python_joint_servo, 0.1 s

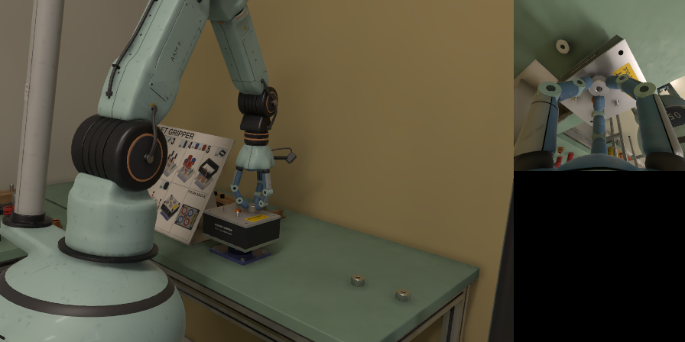R joints -11 16 120 -3 35 168, 390 75 130, 1 0 -100, -91 -41 -1, 23, tips 0 -20 146, 16 9 146, -18 9 146. Torso joints 268. Base. Camera -477 -728 472, 72 66 -22, 68 -73 5
arm.servo_j([-0.184, 0.281, 2.091, -0.044, 0.618, 2.938])
arm.gripper.move(0.023)
arm.move_thumb(0.000, -0.020, 0.146)
arm.move_index(0.016, 0.009, 0.146)
arm.move_middle(-0.018, 0.009, 0.146)
torso.move(0.268)
base.move(0.000, 0.000, 0.000)

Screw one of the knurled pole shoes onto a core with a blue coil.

arm.servo_j([-0.183, 0.281, 2.090, -0.044, 0.619, 2.944])
arm.gripper.move(0.008)
arm.move_thumb(0.000, -0.007, 0.140)
arm.move_index(0.000, 0.001, 0.138)
arm.move_middle(-0.005, 0.001, 0.139)
